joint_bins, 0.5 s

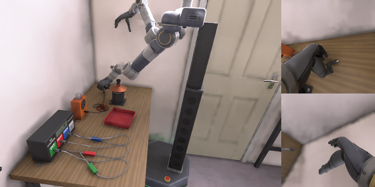R joints -65 88 49 106 103 85 132, 498 -140 523, 20 -30 -93, 98 12 17, 96, tips 15 -12 123, 21 106 124, 4 106 125, -13 107 122, -28 104 102. L joints -7 44 -63 43 -1 -65 110, 596 15 30, 15 -16 -98, -74 -67 0, 11, tips 17 -29 106, 17 -65 107, 7 -44 74, -10 -40 66, -22 -39 59. Torso joints 735. Base. Camera -54 1082 629, 26 -86 -45, -94 -32 7

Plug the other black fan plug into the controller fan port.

128 128 128 128 128 128 128 255 128 128 128 128 128 128 128 128 128 128 128 128 128 128 128 108 131 132 93 129 150 137 28 128 128 128 128 128 128 128 128 128 128 128 128 128 128 128 128 128 128 128
